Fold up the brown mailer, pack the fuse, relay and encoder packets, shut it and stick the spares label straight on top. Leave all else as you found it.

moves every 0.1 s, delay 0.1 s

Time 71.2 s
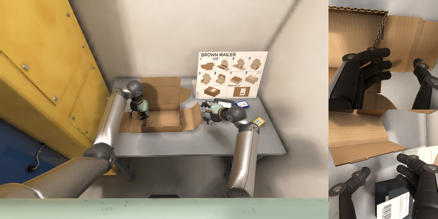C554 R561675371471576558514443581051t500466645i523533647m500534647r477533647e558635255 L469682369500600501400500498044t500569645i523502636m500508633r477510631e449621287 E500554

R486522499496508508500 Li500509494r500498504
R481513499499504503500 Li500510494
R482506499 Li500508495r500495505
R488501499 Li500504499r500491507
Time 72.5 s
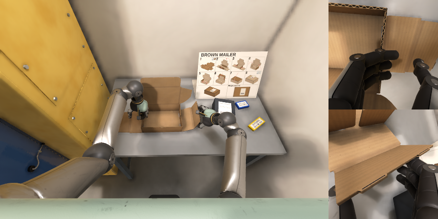C554 R553684371468575558529449581051t500466645i523533647m500534647r477533647e553635253 L469682369500600501400500498044t500569645i523515629m500508633r477510631e449621287 E500554

hold
hold
R494499500500498499500
R489498500501497498500
R486499500501497498500
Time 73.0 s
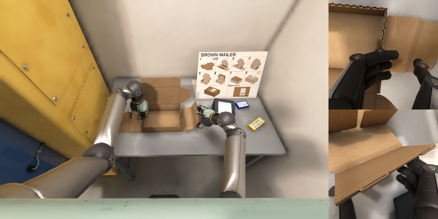C554 R551684371468575558527449582051t500466645i523534647m500534647r477533647e553635253 L468682369500600501400500498044t500569645i523515629m500508633r477510631e449621287 E500554

R484500499501497498500i500499500
R485495500501498497500
R486491500501498496500
R486489500501498496500i500497500
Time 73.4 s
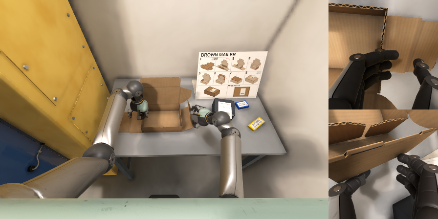C554 R546682371469575558523446581051t500466645i523535647m500534647r477533647e552635251 L468682369500600501400500498044t500569645i523515629m500508633r477510631e449621287 E500554

R486489499501498496500
R486492499501499494500
R485493500501500491500i500497500
R485494499501500490500t500499501
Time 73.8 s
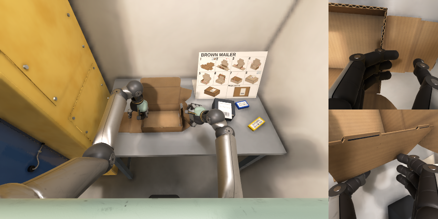C554 R540678371474576559517443581051t500466645i523534647m500534647r477533647e553636249 L469682369500600501400500498044t500569645i523515629m500508633r477510631e449621287 E500554

R484495499502500490500
R480496500502500488500
R477498499501499485500
R483501499501495485500
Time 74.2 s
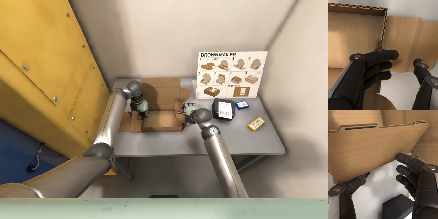C554 R533675371487578561506440579051t500465645i523533647m500534647r477533647e562636248 L469682369500600501400500498044t500569645i523515629m500508633r477509631e449621288 E500554

R491502500501490487500
R494502500501487488500i500497499
R494501501501486488500t500501499
R494501501500487488500
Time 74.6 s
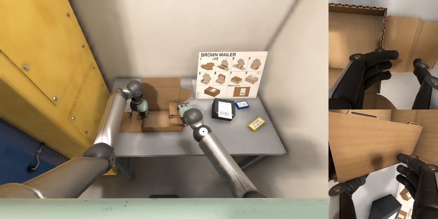C554 R528676371493579561482439577052t500465646i523534647m500534647r477533647e573635254 L468682369500600501400500498044t500569645i523515629m500508633r477509631e449621287 E500554

R494501501500487487500
R494502501501487487500
R494502501500487488500i500497500
R494501501500487488500
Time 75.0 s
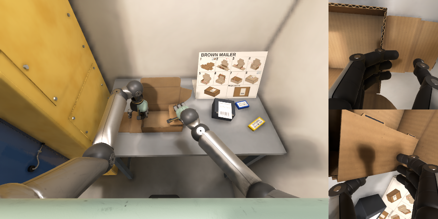C554 R526676371496579561456444570050t500466645i523533646m500534647r477533647e579632260 L469682369500600501400500498044t500569645i523515629m500508633r477509631e449621287 E500554

R495501502501487488500
R495502501500487489500
R496502501500486489500
R496502501500486489500
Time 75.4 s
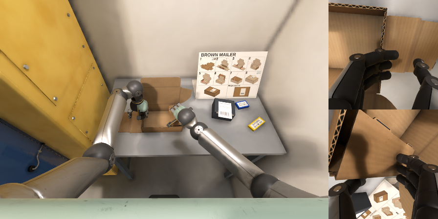C554 R524677372498579561434453559050t500466645i523533646m500534647r477533647e583629266 L468682369500600501400500498044t500569645i523515629m500508633r477509631e449621287 E500554

R497502501500487490500
R497501502499487490500
R496502501499487490500
R496501502500487490500
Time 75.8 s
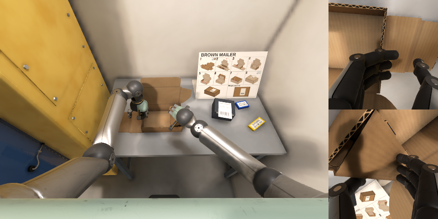C554 R522677372498579561417465543050t500466645i523532646m500534647r477533647e585627270 L469682369500600501400500498044t500569645i523515629m500508633r477510631e449621287 E500554

R496502501500487489500
R498502502500486489500i500499500
R498502502500485489500
R498502502500485489500
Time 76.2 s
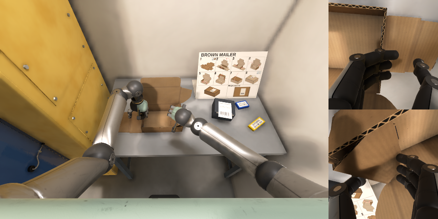C554 R521678373499579561405479525050t500466645i523532646m500534647r477533647e588624274 L469682369500600501400500498044t500569645i523515629m500508633r477510631e449621287 E500554

R499502502500486489500
R499502502500486488500
R499502503501486489500i500500501
R500501506505490494500
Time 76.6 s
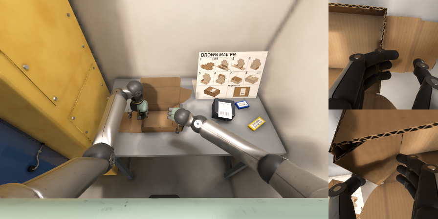C554 R521679374499579562400497503051t500465645i523532646m500534647r477533647e589621279 L469682369500600501400500498044t500569645i523515629m500508633r477510631e449621287 E500554

R502501508511494498500
R504502508514496500500i500499500
R505502508514497501500
R505502509514497501500
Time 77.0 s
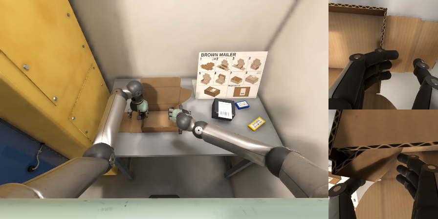C554 R521680377495568573400500493051t500465645i523534647m500534647r477533647e595616283 L469682369500600501400500498044t500569645i523515629m500508633r477510631e449621287 E500554

R505502509513497501500
R503501505508498500500i500496499
R501500502
Ri500495499
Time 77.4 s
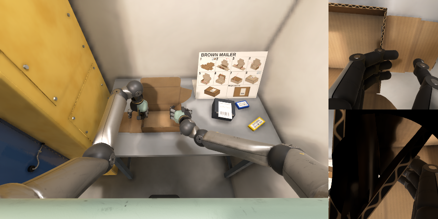C554 R523680380491557582401500490051t500465645i523535647m500534647r477533647e596614285 L469682369500600501400500498044t500569645i523515629m500508633r477510631e449621287 E500554

hold
Rt500508500i500501500m500491500
Rt500513501i500491500m500493501
Rt500513501i500492501m500487497
Rt500512500m500487497
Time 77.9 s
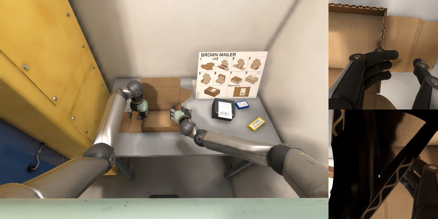C554 R523680380492557582401500490038t500472645i523535647m500528647r477533647e596614285 L469682369500600501400500498044t500569645i523515629m500508633r477510631e449621287 E500554

Rm500487497
Rt500506500m500487496
Rt500508499m500488495
Rt500510498m500488495
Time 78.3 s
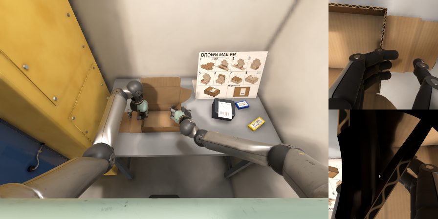C554 R523680380492557582401500490018t500480646i523531648m500515643r477533647e596614285 L469682369500600501400500498044t500569645i523515629m500508633r477510631e449621287 E500554

Rt500511497i500495500m500488495
Rt500511496m500488494
hold
Rt500510495i500497500
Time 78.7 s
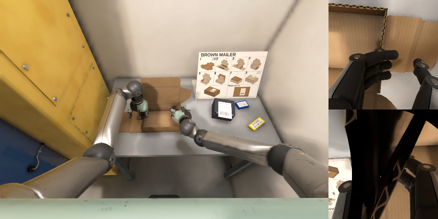C554 R523680380492557582400500490012t500483645i523527648m500512642r477533647e596614285 L468682369500600501400500498044t500569645i523514629m500508633r477510631e449621287 E500554

hold
hold
hold
R499504499
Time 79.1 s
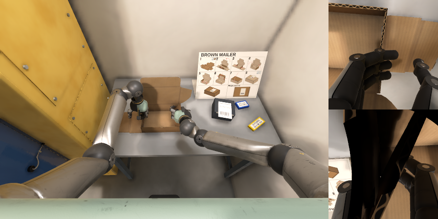C554 R523680380492557582401500490012t500482645i523526648m500512642r477533647e596614285 L468682369500600501400500498044t500569645i523514629m500508633r477510631e449621287 E500554

R499508499
R500512499
R500515499t500499501
Ri500499500
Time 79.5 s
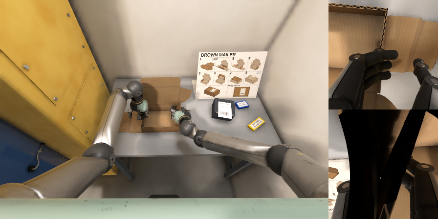C554 R523682381491556583400499490011t500483644i523525648m500511641r477533647e595615285 L469682369500600501400500498044t500569645i523514630m500508633r477509631e449621288 E500554

R500509499t500499502
Rt500502501
Rt500505500
Rt500509498i500492499m500493500
Rt500512496i500487496m500489494
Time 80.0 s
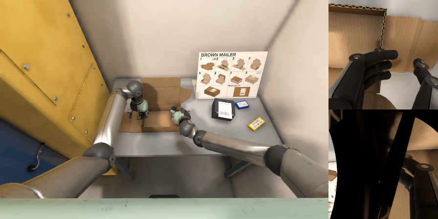C554 R522683381491557582401499490013t500478647i523524648m500509640r477533647e595615285 L469682369500600501400500498044t500569645i523514630m500508633r477509631e449621288 E500554

R502506499t500514494i500487496
Rt500515492i500487496
Rt500515492i500487495
Rt500516491m500489494
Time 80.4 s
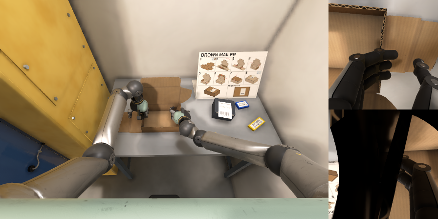C554 R523683381492557582400499490011t500480646i523517647m500509640r477533647e595615285 L469682369500600501400500498044t500569645i523514630m500508633r477509631e449621288 E500554

Rt500518491
Rt500519491i500489496
Rt500520492
hold
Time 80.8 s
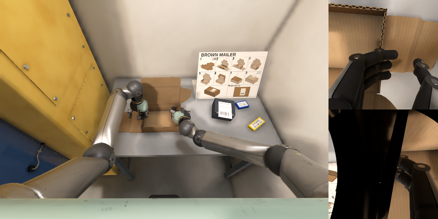C554 R523683381492557581400499490011t500481644i523516646m500509639r477533647e594615285 L469682369500600501400500498044t500569645i523514630m500508633r477509631e449621287 E500554

hold
R501509498502498499500
R500513498502496500500
R500516498
R500519498t500502500
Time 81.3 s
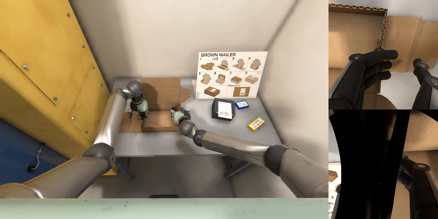C554 R522683381491557581401499489010t500481645i523516646m500508639r477533647e595615285 L469682369500600501400500498044t500569645i523514630m500508633r477509632e449621288 E500554

R500522498502497499500t500503501
R501525498t500506501
R503526498t500511499i500493497m500492496
R504527498t500517497i500494497m500493496
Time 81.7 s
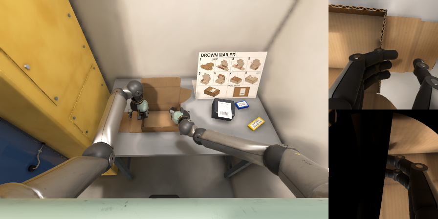C554 R522685382491560579401500488010t500476647i523509644m500504637r477533647e594615286 L469682370500600501400500498044t500569645i523514630m500508633r477508632e449620289 E500554

Rt500521493i500493497m500493495
R503526499
hold
hold
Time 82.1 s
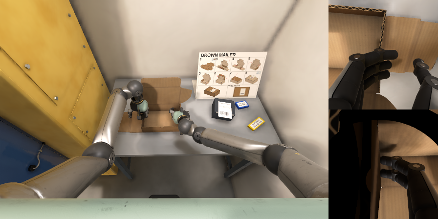C554 R522686382493562578401501490005t500478647i523503641m500501635r477533647e593615287 L469682370500600501400500498044t500569645i523514630m500508633r477507633e449620289 E500554

Rt500507496i500495498m500493496
R502524499t500508495i500493497m500492495
R502519499t500509494i500492496m500492494
R503513499t500513493i500492495m500492494
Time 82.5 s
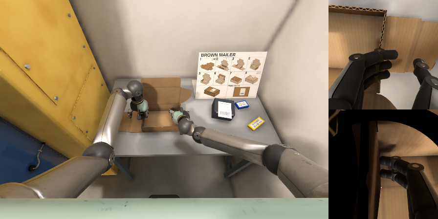C554 R522685382492562578401501489006t500477646i523501641m500500635r477533647e593615287 L469682370500600501400500498044t500569645i523514630m500508633r477507633e449620289 E500554

R503506499t500518492i500492495m500492494
R503500499t500523491i500492495m500492494
R503499499
Li500491506r500499502
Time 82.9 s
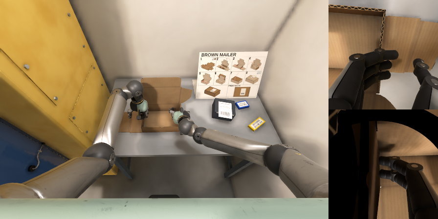C554 R522685380492562578401501489005t500477645i523500640m500499634r477533647e594615285 L469682369500600501400500498044t500569645i523515629m500508633r477509632e450621287 E500554

Rt500509500 Li500490506r500499503
Rt500513499 Li500490507r500500503
Rt500513499 Li500489508r500498504
Rt500517497m500491493 Li500488508r500495505
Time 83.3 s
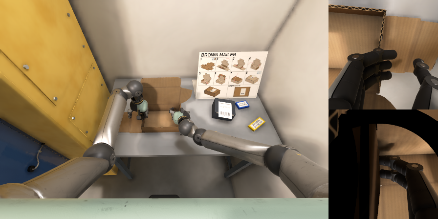C554 R522684380491560579401500489005t500477646i523500641m500499634r477533647e595615284 L469682369500600501400500498044t500569645i523512630m500508633r477511631e450621287 E500554

Rt500520494 Lr500491506
Rt500523491i500491494m500490493
Ri500489493
Rt500523490
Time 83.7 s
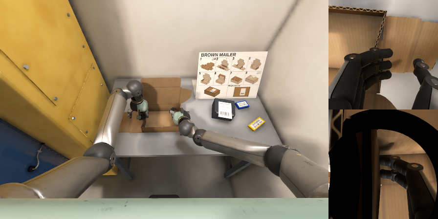C554 R522684380491560580401500489004t500478647i523501641m500500634r477533647e594615284 L469682369500600500400500498044t500569645i523506634m500508633r477510633e450620288 E500554

hold
Rt500523490
Rt500523489 Li500505497r500500499
Li500508495
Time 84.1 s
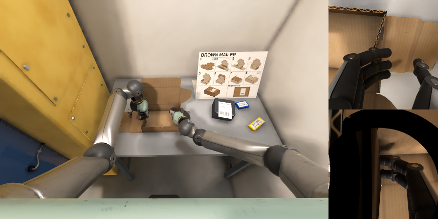C554 R522684380492560580401500490004t500478647i523501641m500500635r477533647e594615285 L469682369501600501400501498044t500569645i523504635m500508633r477508633e450620288 E500554

Li500508495
Li500506498r500498503
Li500501502r500495505
Li500495506r500493506
